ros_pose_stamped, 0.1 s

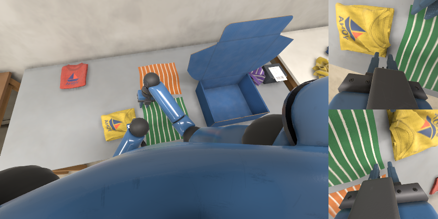R 450 39 875, -4 30 -95, 0 95 30, 26. L 317 101 878, 30 21 -93, 3 -98 -21, 26. Base. Camera 88 -12 1594, 39 -8 -92, -20 -98 0
right_pose: {position: {x: 0.4498, y: 0.0390, z: 0.8751}, orientation: {x: 0.001, y: -0.988, z: -0.154, w: 0.020}}
right_gripper: {position: 0.0259}
left_pose: {position: {x: 0.3171, y: 0.1013, z: 0.8781}, orientation: {x: -0.983, y: -0.001, z: -0.150, w: 0.107}}
left_gripper: {position: 0.0259}
base: {forward: 0.0000, left: 0.0000, turn_left: 0.000}

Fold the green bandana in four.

right_pose: {position: {x: 0.4451, y: 0.0069, z: 0.8780}, orientation: {x: 0.001, y: -0.992, z: -0.126, w: 0.012}}
left_pose: {position: {x: 0.3176, y: 0.1029, z: 0.8840}, orientation: {x: -0.986, y: 0.000, z: -0.145, w: 0.081}}
base: {forward: 0.0000, left: -0.0002, turn_left: 0.000}
